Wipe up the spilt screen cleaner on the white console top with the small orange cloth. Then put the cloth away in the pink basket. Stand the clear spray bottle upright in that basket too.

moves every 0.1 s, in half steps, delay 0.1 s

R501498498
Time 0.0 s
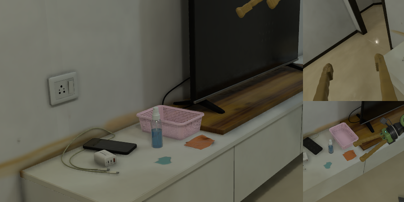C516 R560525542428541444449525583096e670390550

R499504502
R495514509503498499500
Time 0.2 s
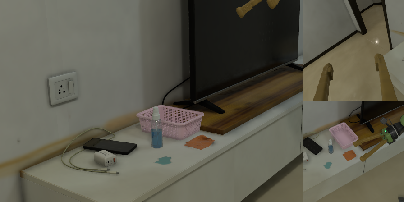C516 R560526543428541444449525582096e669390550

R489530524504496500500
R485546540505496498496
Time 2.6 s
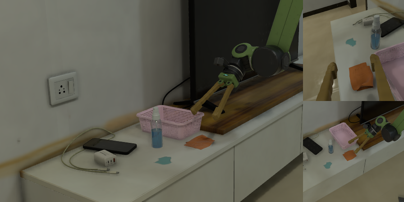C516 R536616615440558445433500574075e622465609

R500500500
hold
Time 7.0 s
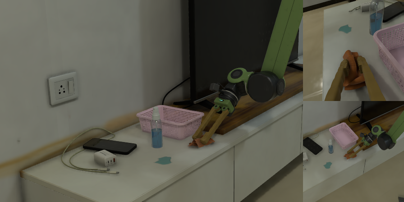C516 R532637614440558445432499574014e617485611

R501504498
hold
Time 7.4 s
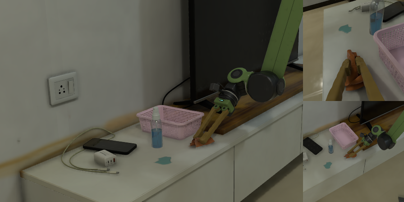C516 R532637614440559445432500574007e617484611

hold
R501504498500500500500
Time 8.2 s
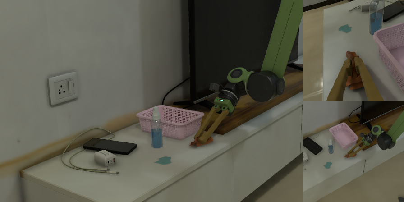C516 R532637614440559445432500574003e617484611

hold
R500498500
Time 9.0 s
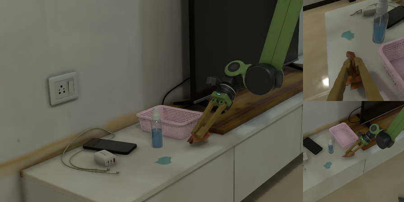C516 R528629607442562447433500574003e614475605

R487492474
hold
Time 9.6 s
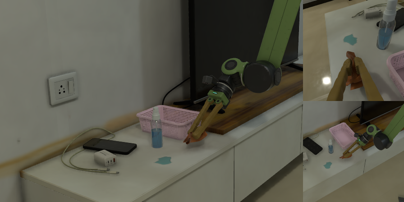C516 R526629604442563448433500575003e613474602

R485492490
R469488478
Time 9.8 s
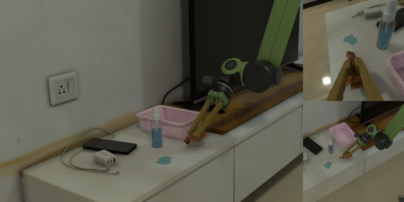C516 R525628603442563448433500575003e612473601

R450488466501502498500
R440494460
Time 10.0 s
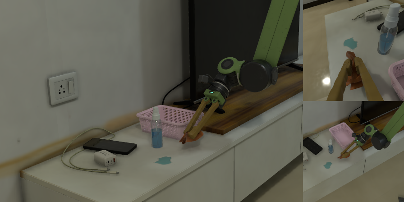C516 R520627600442563449434500575003e610473598

R433508456
R432522458
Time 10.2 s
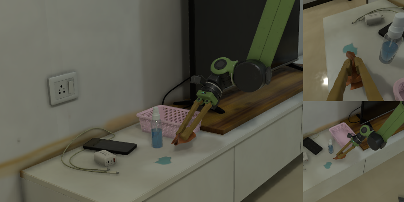C516 R513628595443564449434500575003e607474594

R439532461502502501500
R449536465
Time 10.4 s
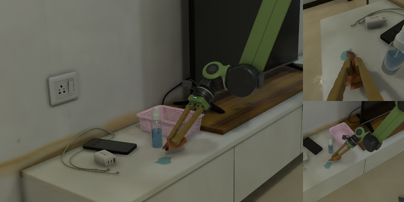C516 R506631591442564449434500575003e604479590

R476532473
R499526477
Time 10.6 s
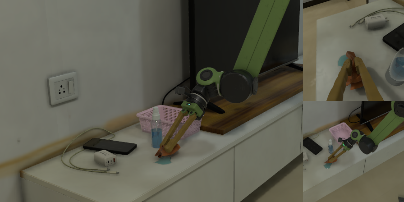C516 R503635588442564450434500575003e602483588

R521512470500500500500
R531502460
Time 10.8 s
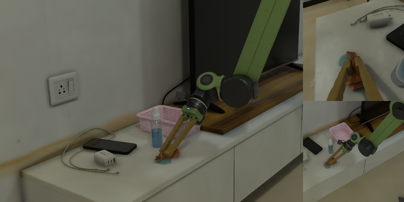C516 R505637585442564450434500576003e601484587

R527498456
R513500459
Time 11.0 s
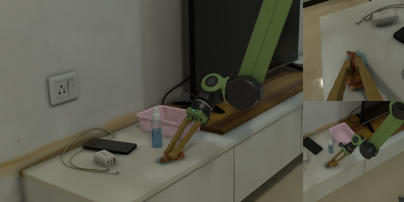C516 R508637580442564450435500576003e601482585

R491500479
R471500502
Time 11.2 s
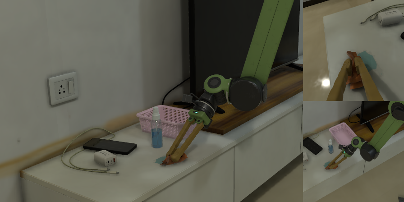C516 R507637578442564450434500575003e600482584

R461500524
R460498535
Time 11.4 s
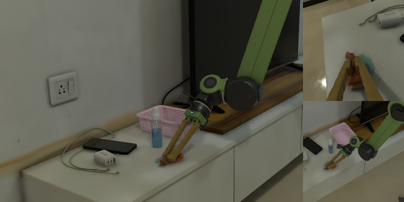C516 R503637580443564449434500575003e600483584

R460500523
R468500500
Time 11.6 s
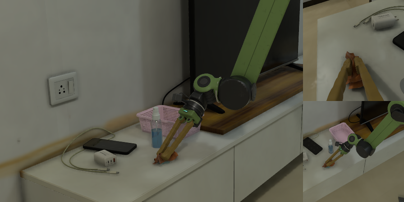C516 R499637583443564449434501575003e600485585

R491500479
R514500462
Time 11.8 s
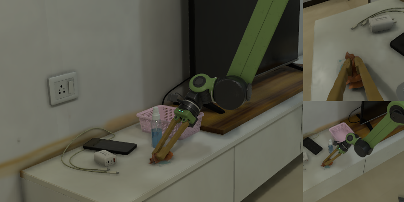C516 R498637581442564449434500575003e599485584

R528498454
R531498456
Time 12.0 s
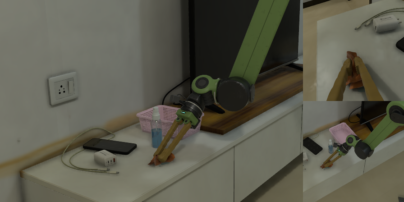C516 R501637576442564450434500576003e599484582

R514500476
R492500498
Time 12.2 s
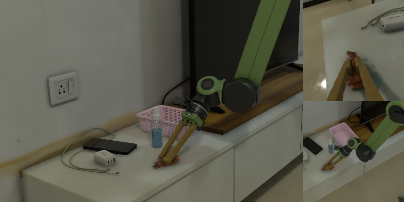C516 R503637573442564450435499576003e598483580

R475500520
R466500536
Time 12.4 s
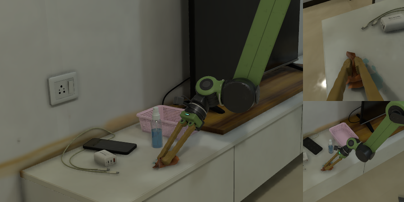C516 R500637575442564449434500575003e598484581

R469500544
R478500543
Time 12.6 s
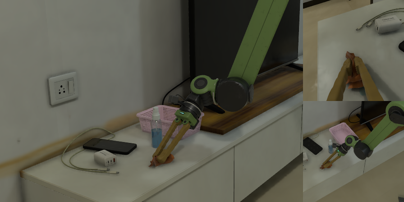C516 R497637580443564449434500575003e599486583

R503500531
R526498515
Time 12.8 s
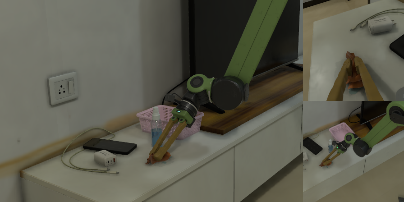C516 R496637584442564449434500575003e600486585

R537498491
R541500468
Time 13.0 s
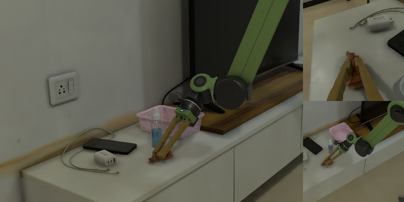C516 R500637583442564450434500575003e600485585

R539500458
R538498460
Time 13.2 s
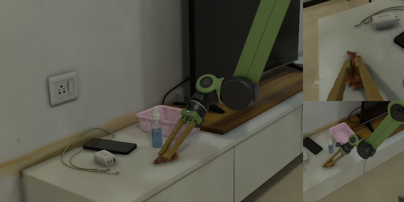C516 R505637579442564450435499576003e600483584

R536500481
R531500506
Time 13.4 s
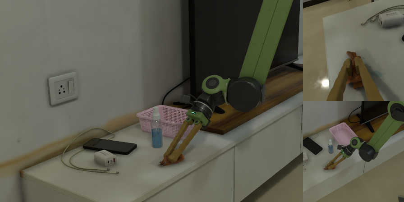C516 R508637576442564450435499576003e600481583

R510500528
R486500538
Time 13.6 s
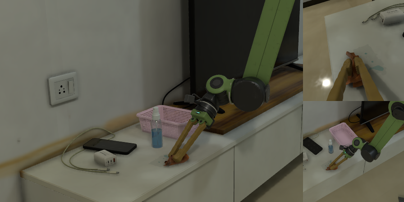C516 R510637579442564450434500575003e601481585

R471500543
R464498544
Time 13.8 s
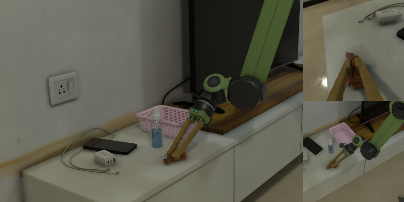C516 R507637584442564449434500575003e601483587

R471496536
R484496525
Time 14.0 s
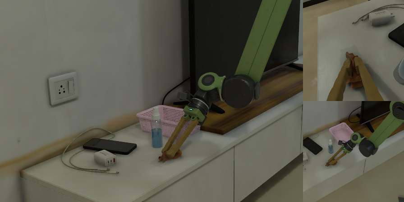C516 R504636588443564449434500575003e602484589

R507496499
R525496475
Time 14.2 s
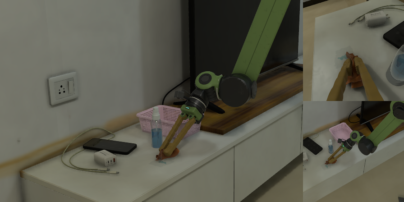C516 R504636589442564449434500575003e602484589

R537496459
R539498455
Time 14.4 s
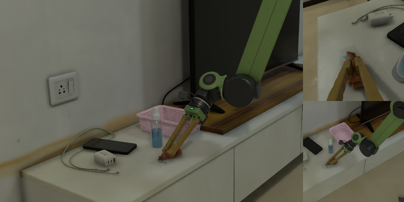C516 R508636585442564450435500576003e602482588

R530498455
R514500458
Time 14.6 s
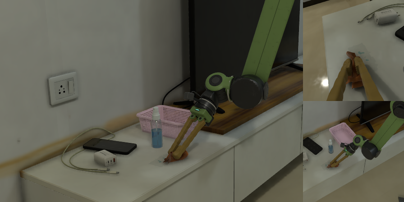C516 R511636580442564450435500576003e601480586

R492500477
R472498501
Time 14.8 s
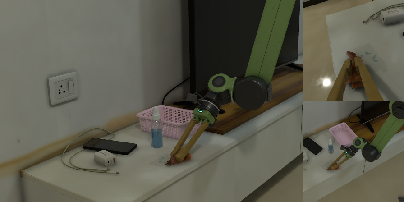C516 R511636577442564450434500575003e601480584

R462498523
R461500538
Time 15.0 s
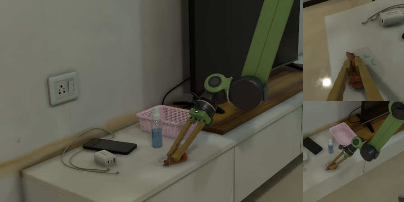C516 R507636579443564449434500575003e600481584

R462500543
R462498540
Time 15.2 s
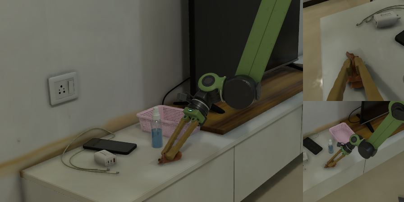C516 R503636584443564449434500575003e601484586

R463498521
R469498499
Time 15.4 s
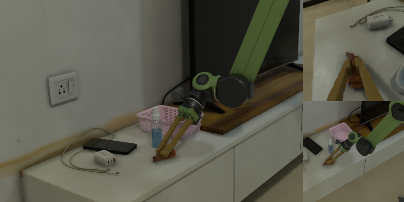C516 R499636587443564449434500575003e601485587

R493498476
R517498461
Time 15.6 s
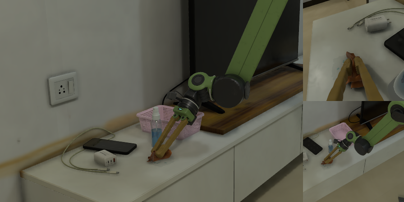C516 R497636585442564449434500575003e600485585

R531498456
R536498456
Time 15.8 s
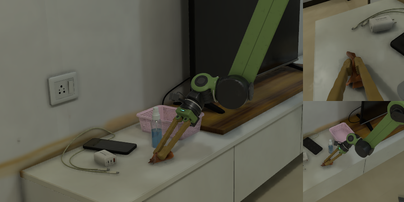C516 R500636580442564450435500576003e600483583

R535498453
R527500456
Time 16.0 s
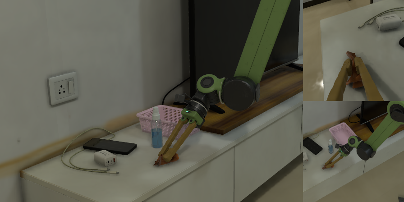C516 R504636575442564450435500576003e599482582

R503500470
R480498487
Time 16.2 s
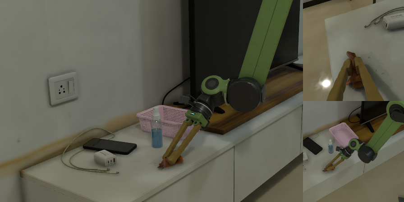C516 R505636572442564450435500576003e598481580

R465500510
R462500531
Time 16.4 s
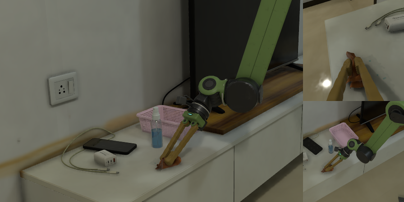C516 R502636572442564449434500575003e598482579

R461498542
R462496543
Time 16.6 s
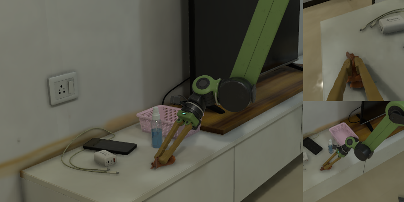C516 R497636577443564449434500575003e598484581

R468490537
R482480533502502501500
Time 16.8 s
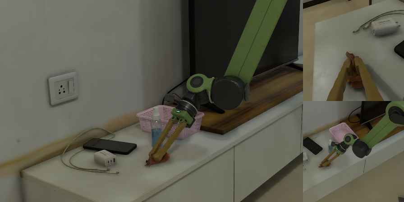C516 R494635581443564449434500575003e599485583

R509464533502508501500
R540452538501516498500
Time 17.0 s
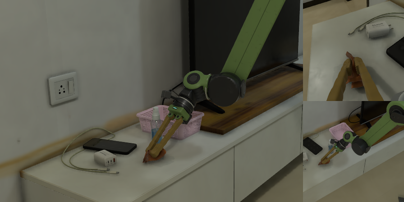C516 R494632585441564451436500576003e600482584

R562446546501522498500
R570450555501524498500
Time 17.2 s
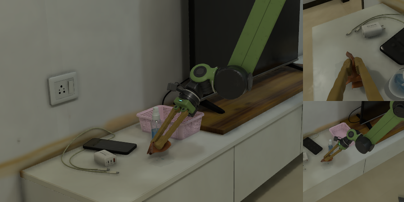C516 R500626590438565456442500581003e603474586

R572462563501526498500
R569474566502526497500
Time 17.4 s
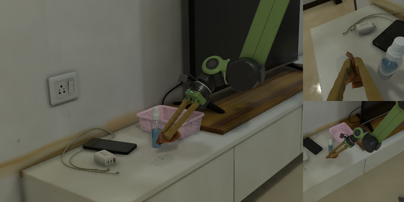C516 R508622596434565462450500587003e607467589

R555490558502522497500
R538500546502518497500
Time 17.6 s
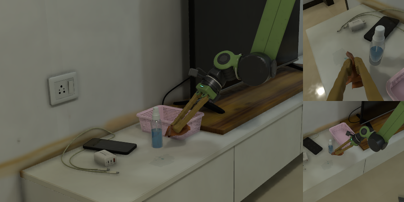C516 R515621603432566468458500591003e610464592

R518504526
R507500508501504498500
